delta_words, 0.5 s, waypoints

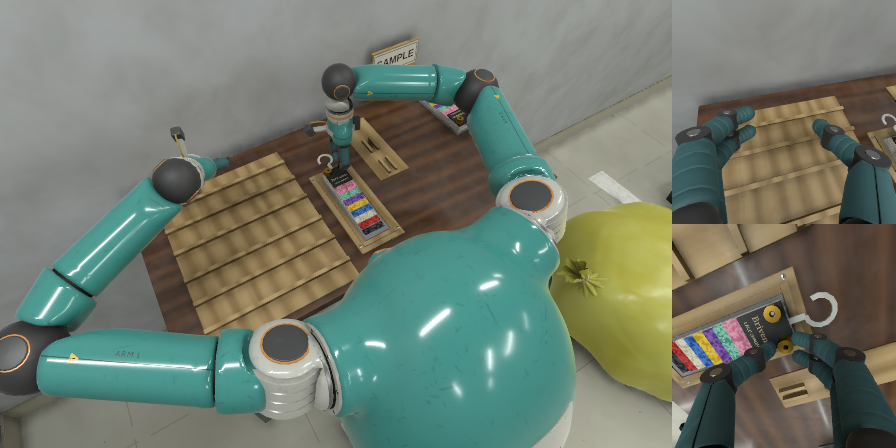R -6 743 695, 1 100 0, -21 0 98, 17, tips 0 -17 145, 12 16 147, -12 16 146. L -307 625 579, -19 65 74, 97 0 25, 63, tips 0 41 146, 12 -40 147, -12 -40 146. Base. Camera 811, -2 83 56, 100 3 0

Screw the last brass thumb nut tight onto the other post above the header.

R right 2 down 6 away 2 ccw 59 close 1t500501500i500500500m500500500 L right 0 open 1t500500500
